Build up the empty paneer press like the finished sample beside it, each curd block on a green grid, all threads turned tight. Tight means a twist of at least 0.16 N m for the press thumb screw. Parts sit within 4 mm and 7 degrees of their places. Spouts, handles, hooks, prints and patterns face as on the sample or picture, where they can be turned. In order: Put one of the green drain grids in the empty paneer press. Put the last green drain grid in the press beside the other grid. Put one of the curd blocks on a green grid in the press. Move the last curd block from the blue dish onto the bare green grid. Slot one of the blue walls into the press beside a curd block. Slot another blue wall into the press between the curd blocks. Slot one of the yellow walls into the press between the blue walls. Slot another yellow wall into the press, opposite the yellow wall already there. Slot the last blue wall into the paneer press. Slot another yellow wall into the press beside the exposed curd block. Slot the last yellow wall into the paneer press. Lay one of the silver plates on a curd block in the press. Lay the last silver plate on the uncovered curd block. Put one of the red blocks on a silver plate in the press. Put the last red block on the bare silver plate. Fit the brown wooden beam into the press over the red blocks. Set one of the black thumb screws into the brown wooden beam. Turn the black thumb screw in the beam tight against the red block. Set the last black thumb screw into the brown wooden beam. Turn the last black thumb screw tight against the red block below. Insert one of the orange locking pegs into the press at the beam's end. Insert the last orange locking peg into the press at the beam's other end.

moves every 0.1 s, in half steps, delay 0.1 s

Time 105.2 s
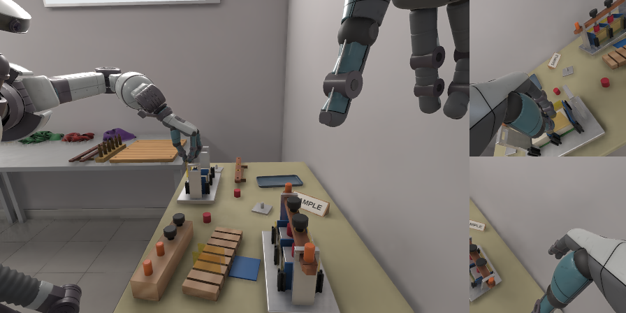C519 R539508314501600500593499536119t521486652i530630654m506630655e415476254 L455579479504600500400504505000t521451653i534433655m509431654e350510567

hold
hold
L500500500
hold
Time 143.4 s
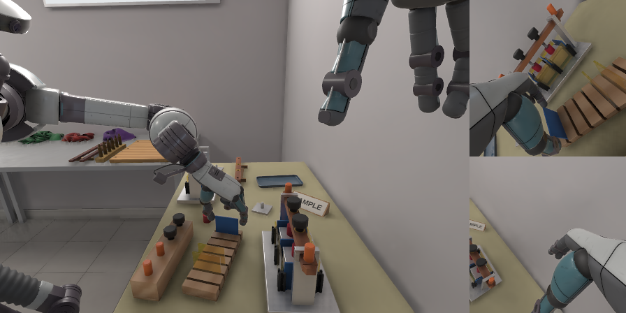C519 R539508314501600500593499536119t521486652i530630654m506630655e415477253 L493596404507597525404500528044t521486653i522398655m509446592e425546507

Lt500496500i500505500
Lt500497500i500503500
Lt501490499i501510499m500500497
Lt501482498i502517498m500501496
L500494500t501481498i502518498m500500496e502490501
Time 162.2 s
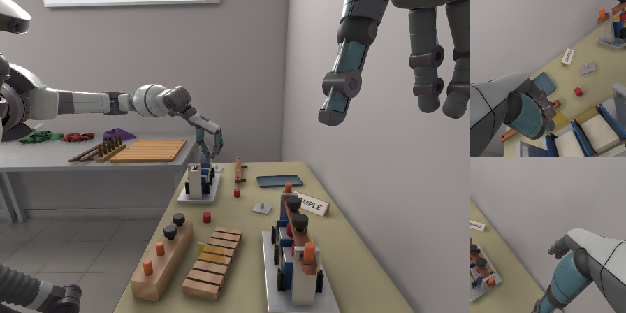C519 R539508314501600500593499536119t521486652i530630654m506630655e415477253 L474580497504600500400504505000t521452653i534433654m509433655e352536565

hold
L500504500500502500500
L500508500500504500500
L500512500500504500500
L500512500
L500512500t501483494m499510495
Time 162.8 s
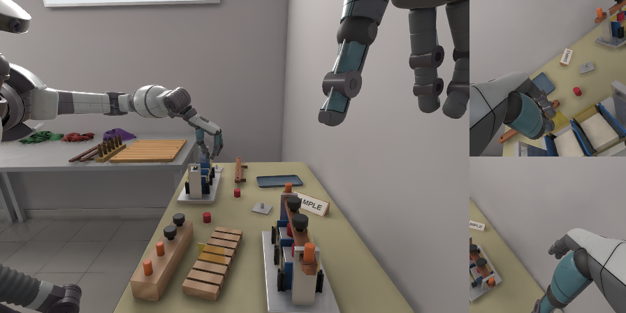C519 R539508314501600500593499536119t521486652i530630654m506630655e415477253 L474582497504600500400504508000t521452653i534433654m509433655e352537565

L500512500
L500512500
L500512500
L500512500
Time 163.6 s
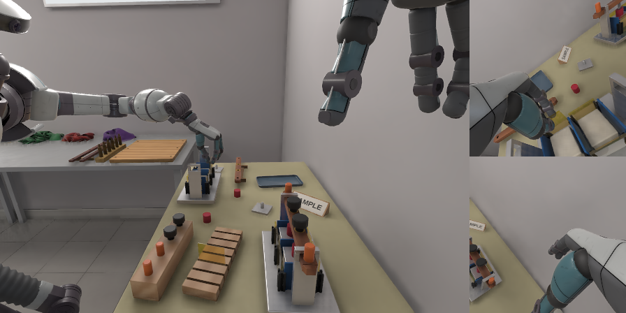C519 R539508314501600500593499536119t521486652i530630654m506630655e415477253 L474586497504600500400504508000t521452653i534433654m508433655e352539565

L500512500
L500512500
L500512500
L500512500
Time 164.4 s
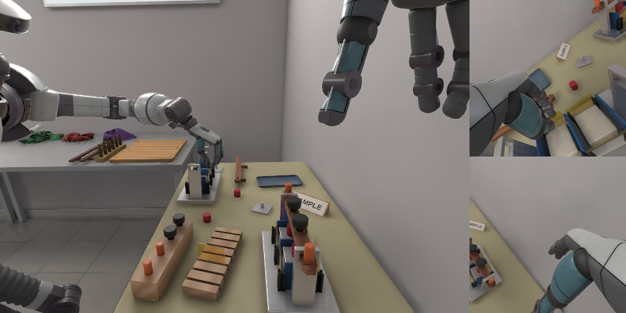C519 R539508314501600500593499536119t521486652i530630654m506630655e415477253 L474591497504600500400504508000t521452653i534433654m508433655e351541565

L500512500t500487496i499505498m500507496e499498502
L500510500t500496499i500502500m500503499
Lt500501500i500499500m500499500
hold
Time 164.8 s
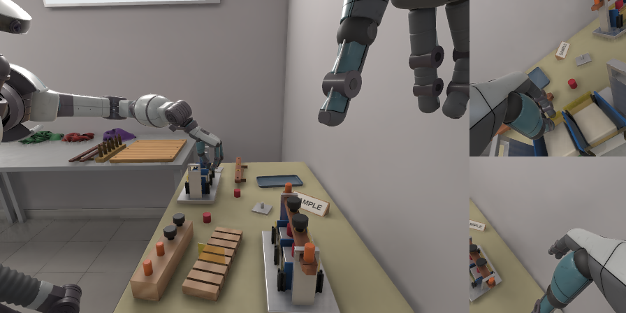C519 R539508314501600500593499536119t521486652i530630654m506630655e415477253 L474593497504600500400504508000t521453653i534432655m509433655e351541565

Lm500499500
Lt500500499i500499500m500499500
Lt500503500i500497500m500497500
L500502500t500506500i500493500m500492500
Lm500494500
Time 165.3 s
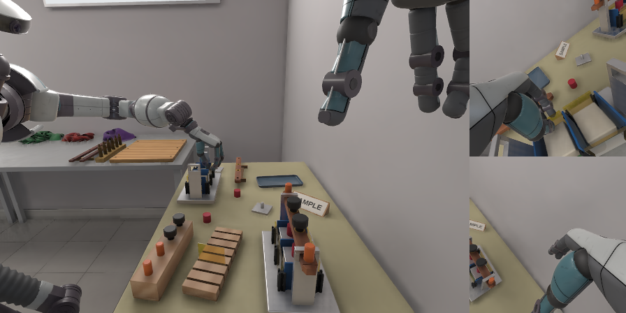C519 R539508314501600500593499536119t521486652i530630654m506630655e415477253 L474594497504600500400504508006t521455653i534429654m509430655e351541565

Lt501505500i500497500
L500494500
L500482500
L500460500t500500501
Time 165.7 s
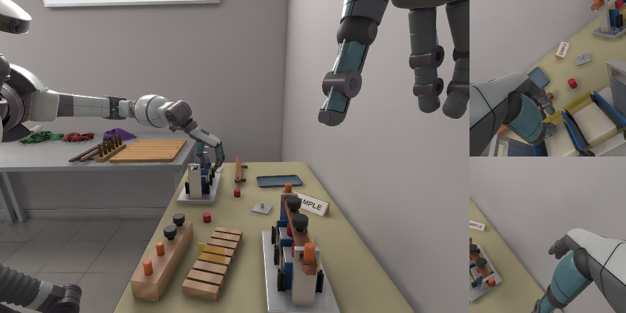C519 R539508314501600500593499536119t521486652i530630654m506630655e415477253 L474593497504600500400504508016t522461653i534425654m509425655e351541565

L499436497t500499500
L501414489500504500500
L503402470500514500500e523458499
L505408446500524500500
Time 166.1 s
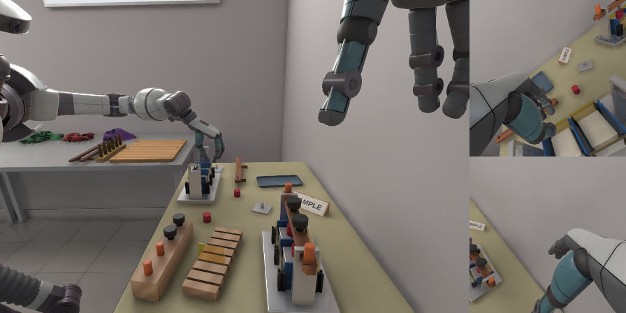C519 R539508314501600500593499536119t521486652i530630654m506630655e415477254 L474582496504600500400504508015t522460653i534425654m509425655e352537565

L506430423500532500500
L508462408501538503500
L508488404501540503500
L509504402499540502500e561504477
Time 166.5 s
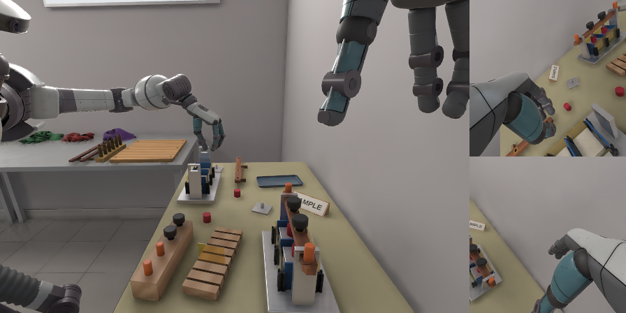C519 R539508314501600500593499536119t521486652i530630654m506630655e415477253 L476567480504600500405504532015t522460653i534425654m509425655e365532562

L508512404499540502500e564508471
L508512404499542502500e566508468
L509512402499542502500e568512464
L509512402500540500500e571512459
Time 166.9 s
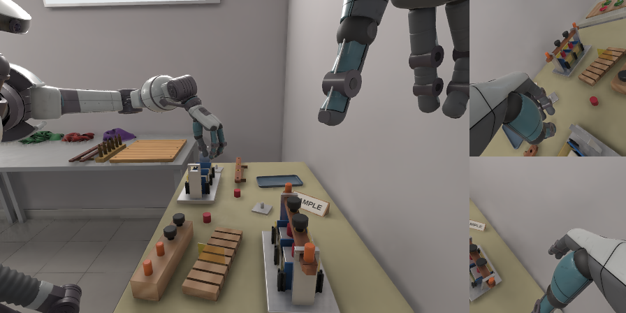C519 R539507314501600500593499536119t521486652i530630654m506630655e415477254 L477569460503600499418503558015t522460653i534425654m509425655e378534556

L509512402500540500500e570516457
L508512404499540502500e569516454
L508512404499540502500e569516449
L508514404500540500500e573512442
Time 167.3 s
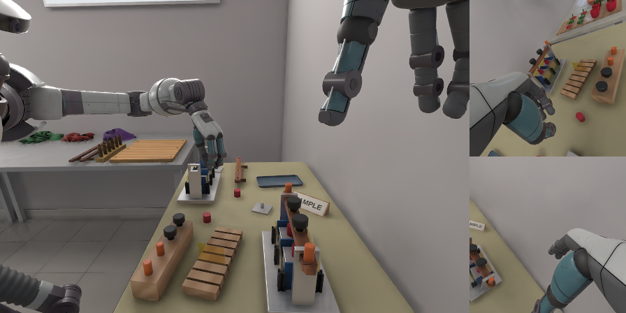C519 R539508314501600500593499536119t521486652i530630654m506630655e415477254 L479572441502600499437502578015t522460653i534425654m509425655e393536546

L509512402500540500500
L508514404500540500500
L506512403500542500500
L506512403500542500500e568512423
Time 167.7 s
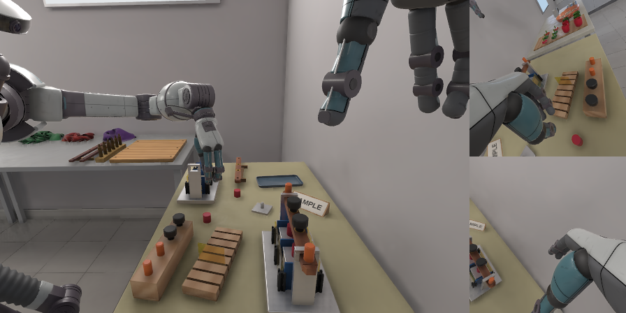C519 R539508314501600500593499536119t521486652i530630654m506630655e415477254 L481574421501600499462501592015t522460653i534425654m509425655e407539533

L509512402500540500500e569508417
L509512402500540500500e564512414
L507514401502540501500e562514409
L509512402500540500500e561506403
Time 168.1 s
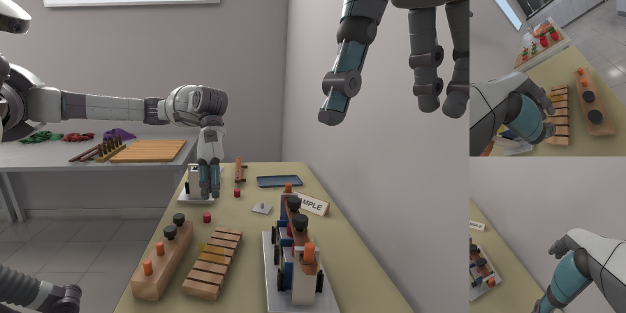C519 R539508314501600500593499536119t521486652i530630654m506630655e415477254 L483577401500600499490501600015t522460653i534425654m509425655e421542516

L508512404500540500500
L508514408500538500500
L505520416500534500500
L505526434501526498500
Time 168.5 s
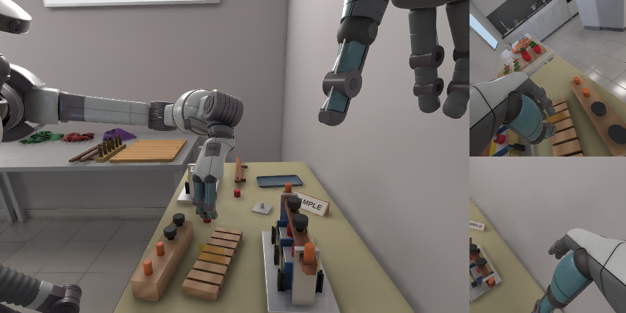C519 R539508314501600500593499536119t521486652i530630654m506630655e415477254 L484580382500600499517501598015t522460653i534425654m509425655e431544496

L503530463501516498500
L502526485
L500516500500502500500
hold
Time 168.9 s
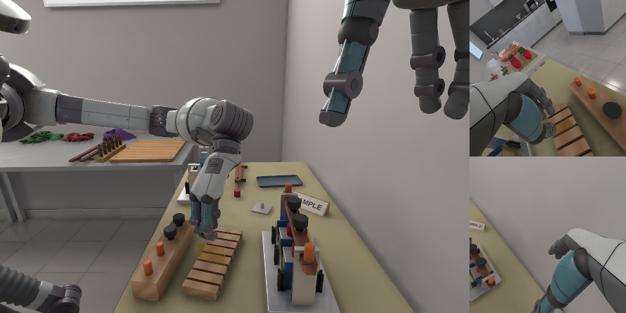C519 R539508314501600500593499536119t521486652i530630654m506630655e415477254 L485585375500600500527500596015t522460653i534425654m509425655e433546490

L500500500
hold
hold
L500510500e499498502
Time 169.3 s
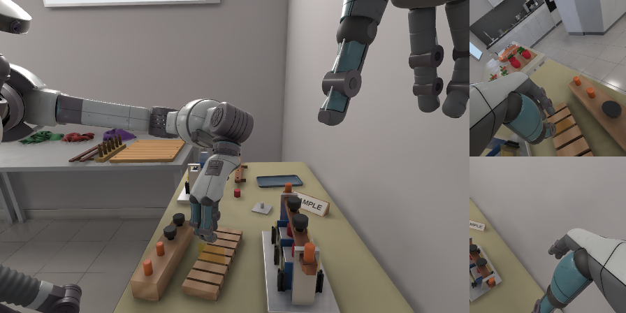C519 R539508314501600500593499536119t521486652i530630654m506630655e415477253 L485585375500600500528500596015t522460653i534425654m509425655e433546489

L500522500
L500534500
L500542500
L500540500
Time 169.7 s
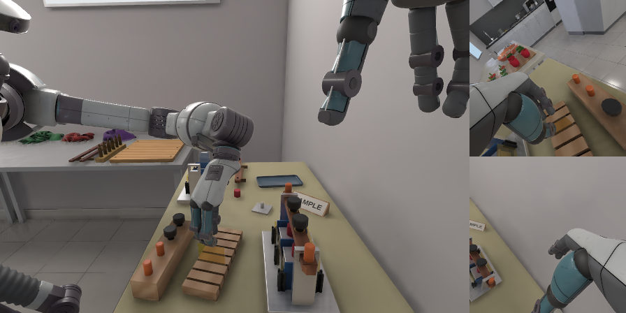C519 R539508314501600500593499536119t521486652i530630654m506630655e415477253 L485590375500600500528500596015t522460653i534425654m509425655e432549489

L500532500m500501499
L500520500t500497500i500504500m500505499
L500510500t500496500m500505500
L500504500i500504500
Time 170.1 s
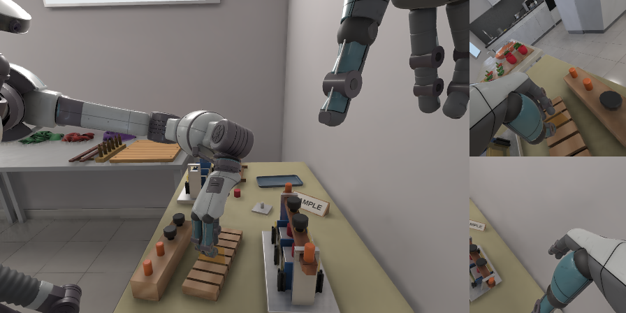C519 R539508314501600500593499536119t521486652i530630654m506630655e415477253 L485596375500600500528500596011t522458653i534427654m509428654e432552489

L500502500t500496500i500504500m500504500
L500502500i500504500m500505500
Lt500496500i500505500
Lt500501500i500503500m501500500
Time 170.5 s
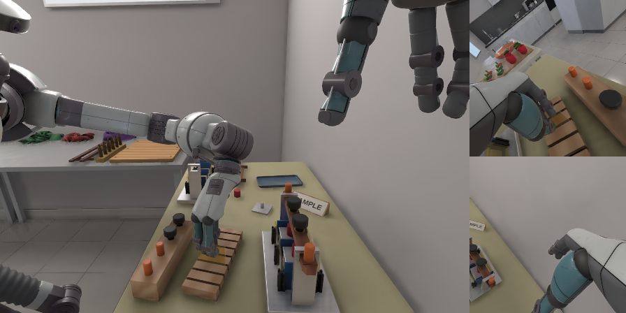C519 R539508314501600500593499536119t521486652i530630654m506630655e415477253 L485596375500600500528500596002t522455653i534432655m509432655e432552489

Lt500495498i499501499m500501498
Lt501488496i498504498m500505497
L500496500t502482494i498506497m499507496
L500484500t502484495m499507497
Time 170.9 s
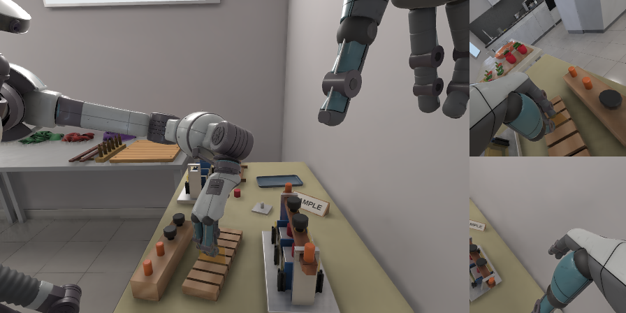C519 R539508314501600500593499536119t521486652i530630654m506630655e415477253 L485596375500600500528500596000t522453652i533433654m509433654e432552489

L500468500i499507497m499508497e505478503
L500456500e507470504
L499444506500496500500
L496432520500490500500t501485495
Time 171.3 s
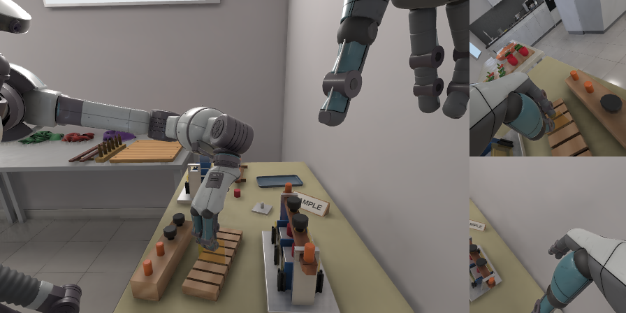C519 R539508314501600500593499536119t521486652i530630654m506630655e415477253 L485590375500600500527500596000t522452653i534433654m509433654e433547490

L491428541500484500500
L485436567500474500500e474466579
L480452585499466502500e460470601
L479462596497462501500
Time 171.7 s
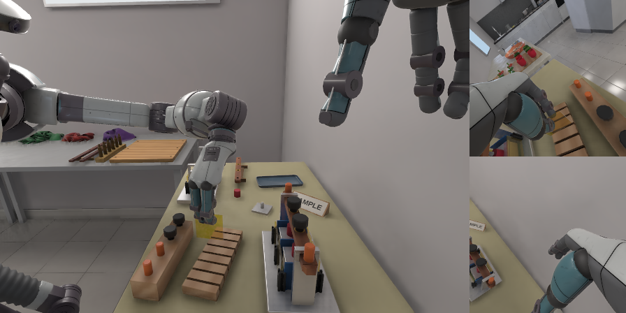C519 R539508313501600500593499536119t521486652i530630654m506630655e415477253 L483576385501600500514500599000t522452653i534433654m509433654e428540504

L478470593497460501500
L478472593499460502500
L479472591499462502500
L478472593500462500500e433476588
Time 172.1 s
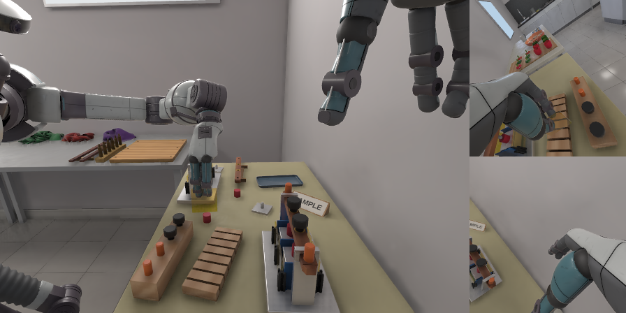C519 R539508314501600500593499537119t521486652i530630654m506630655e415477253 L479571401501600499489501599000t522452653i534433654m509433654e419538520

L478472593500462500500e430472585
L478472593500462500500e428472581
L478476593499462502500e428480572
L481472592499460502500e422480571
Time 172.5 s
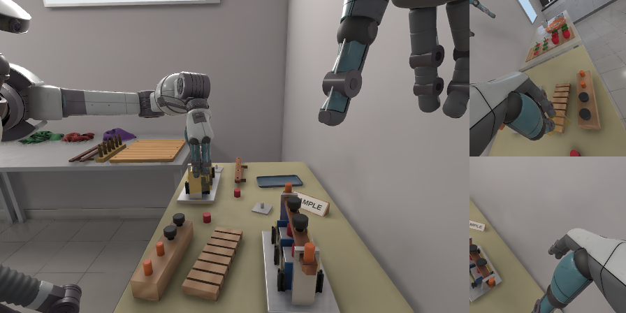C519 R539508314501600500593499536119t521486652i530630654m506630655e415477253 L474565422501600499460502592000t522452653i534433654m509433654e401533541

L481470592500460500500e424476563
L478472593500462500500e421476559
L476474592500462500500e418478557
L478472593500462500500e420478549
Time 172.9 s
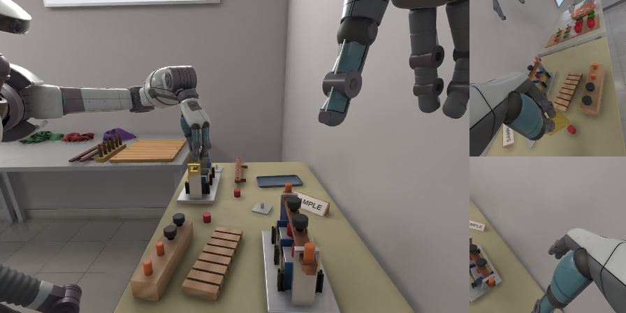C519 R539508314501600500593499536119t521486652i530630654m506630655e415477253 L469559441501600498437502577000t522452653i534433654m509433654e384529553

L479472591500462500500e419478547
L481472592500462500500e419480542
L479472591500460500500e420480538
L478472593500460500500e420480533
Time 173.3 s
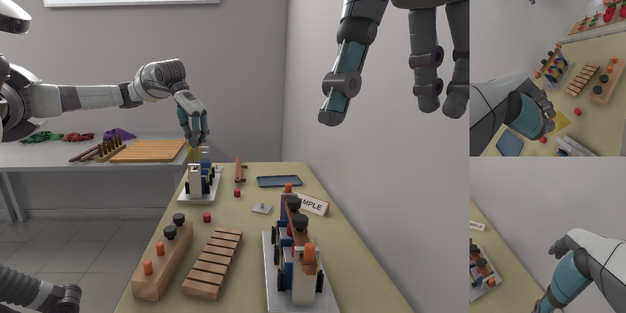C519 R539508314501600500593499537119t521486652i530630654m506630655e415477253 L465553460503600498418503558000t522452653i534433654m509433654e368524561

L478474593500462500500e422484530
L478474593500462500500e425480524
L479480591502462501500
L479492591503460499500
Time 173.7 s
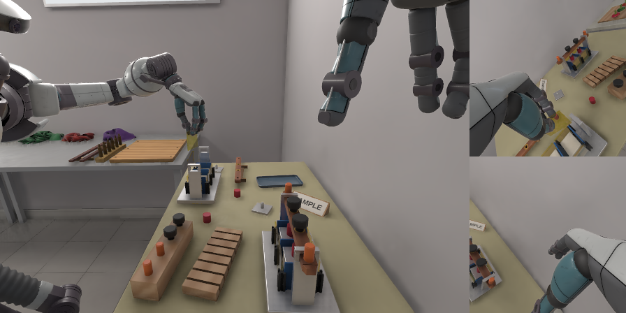C519 R539508314501600500593499536119t521486652i530630654m506630655e415477253 L460548478503600498406504533000t522452653i534433654m509433654e352521567

L479518587503462499500
L482550577500468500500
L488580559500476500500
L493602533500486500500e460530505
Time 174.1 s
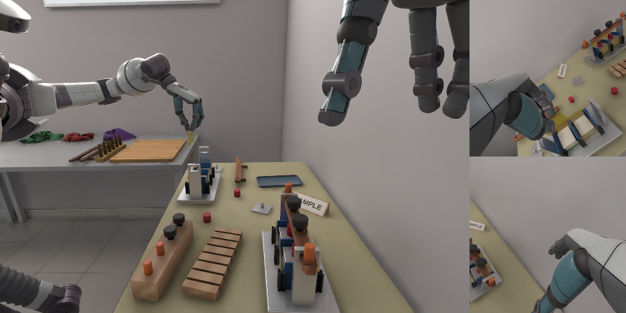C519 R539508314501600500593499536119t521486652i530630654m506630655e415477253 L456553495504600499401504509000t522452653i534433654m509433654e339524569

L498608512e479530500
L499598502e487530499
L500578500e492528498
L498558499e494522499
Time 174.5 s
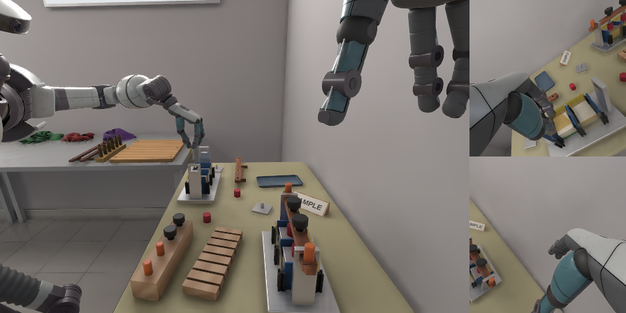C519 R539508314501600500593499536119t521486652i530630654m506630655e415477253 L456574498504600499400504505000t522452653i534433654m509433654e335530569

L500536500e498512499
hold
hold
hold
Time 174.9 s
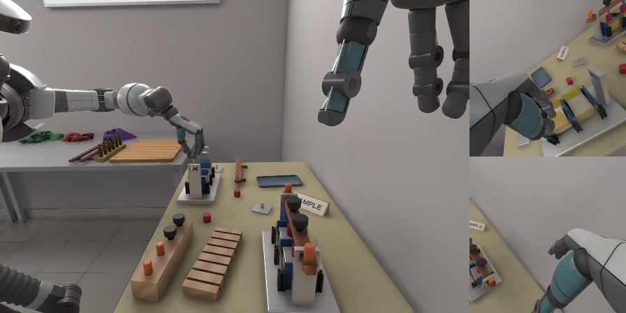C519 R539508314501600500593499536119t521486652i530630654m506630655e415477254 L456580498504600499400504505000t522452653i534433654m509433654e335532569

hold
hold
L500500500502500501500
L500498500506500501500
L501498498508500502500
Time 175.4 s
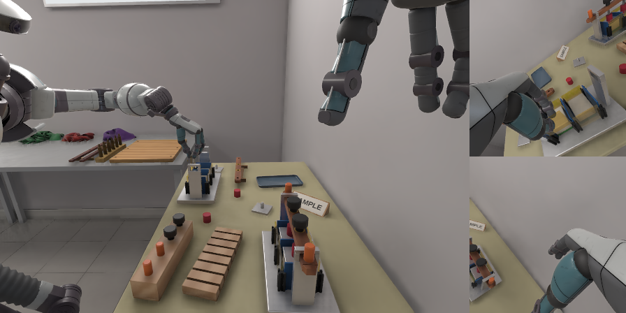C519 R539508314501600500593499536119t521486652i530630654m506630655e415477254 L456580498504600501400504505000t522452653i534433654m509433654e336531569

L501496498505502503500
L500500500503502502500
L500504500
L498510499
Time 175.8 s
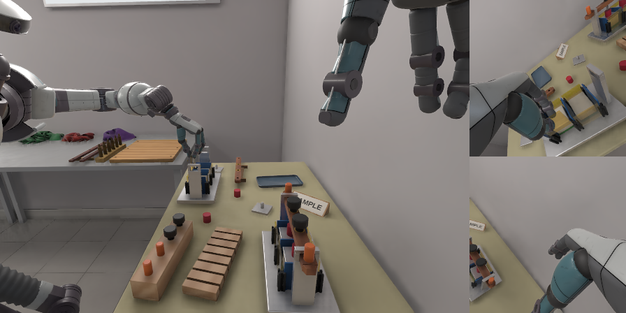C519 R539508314501600500593499536119t521486652i530630654m506630655e415477253 L456580498502600504400502506000t522452653i534433654m509433654e337531569

L500510500
L500512500
L500512500
L500512500
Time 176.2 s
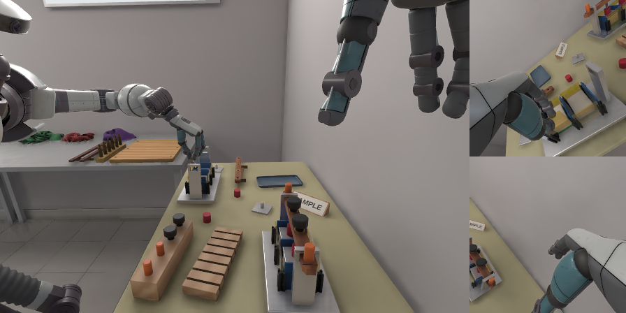C519 R539508314501600500593499536119t521486652i530630654m506630655e415477254 L455582498502600504400502506000t522452653i534433654m509433654e337532569

L500512500
L500512500
L500512500i498506498m499509495
L500512500
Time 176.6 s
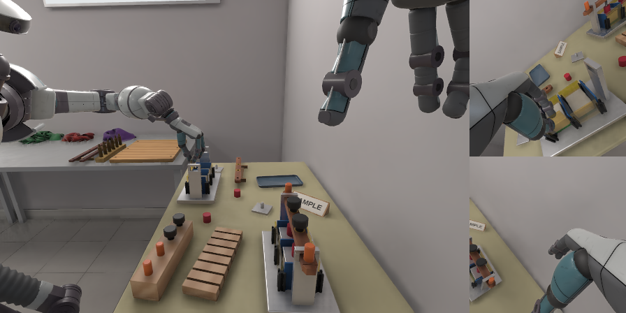C519 R539508314501600500593499536119t521486652i530630654m506630655e415477253 L456585498502600504400502506000t522452653i534433654m509433654e337533569

L500512500
L500512500
L500512500
L500514500
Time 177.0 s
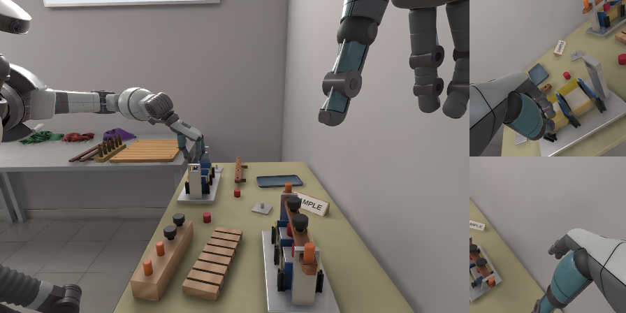C519 R539508314501600500593499536119t521486652i530630654m506630655e415477253 L456587498502600504400502506000t522452653i533432654m509433654e337534569

L500514500
L500514500
L500512500
L500512500
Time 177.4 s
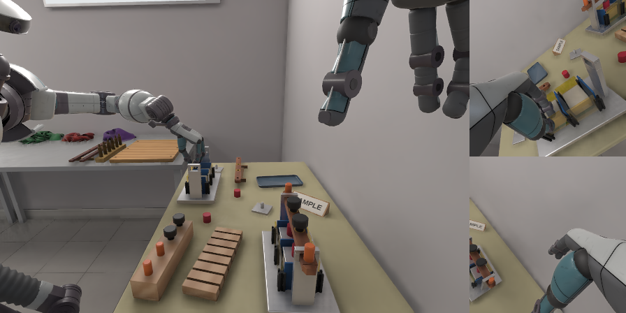C519 R539508314501600500593499536119t521486652i530630654m506630655e415477253 L456589498502600504400502506000t522452653i533432654m509433654e337535569

L500512500
L499512502
L499512502t501488496i499506498m499507497
L500510500t500495498i500502499m500503498
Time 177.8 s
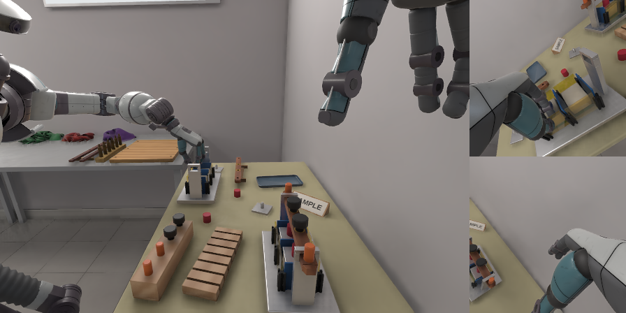C519 R539508314501600500593499536119t521486652i530630654m506630655e415477253 L456592498503600504400502506000t522452653i533432654m509433654e337536568

L500508500t500501500i500499500m501500500
Lm500499500
Li500499500
Lt500501500i500499500m499499500
